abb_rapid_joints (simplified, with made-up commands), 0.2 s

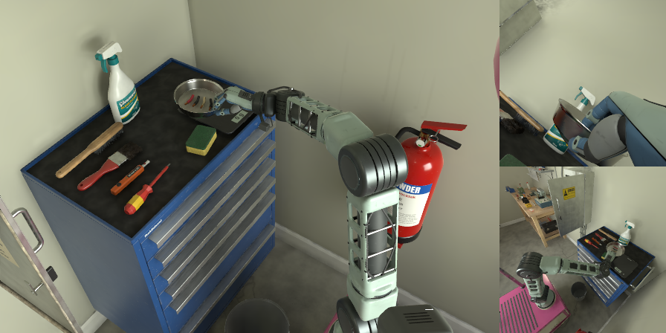R joints 37 9 4 107 -77 -56 65, 873 -262 1094, 70 31 -65, 63 18 76, 0, tips 14 33 104, 17 44 105, 4 40 103, -10 40 102, -23 47 91. Camera 127 581 2036, 41 -55 -73, -82 -57 -3
MoveAbsJ [36.9,8.8,3.5,106.6,-76.7,-56.1,65.4], v10, fine, tool0;
g_MoveTo 0.0;
Set_thumb [14.1,32.5,103.9];
Set_index [17.0,43.7,105.4];
Set_middle [3.6,40.4,103.4];
Set_ring [-9.9,39.5,101.6];
Set_little [-23.4,47.2,91.2];

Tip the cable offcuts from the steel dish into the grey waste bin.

MoveAbsJ [38.7,4.9,2.4,111.9,-80.4,-63.9,65.6], v300, fine, tool0;
Set_thumb [11.4,61.5,87.9];
Set_index [15.9,23.1,94.3];
Set_middle [4.0,36.0,100.9];
Set_ring [-9.7,37.2,100.3];
Set_little [-23.4,47.0,91.2];
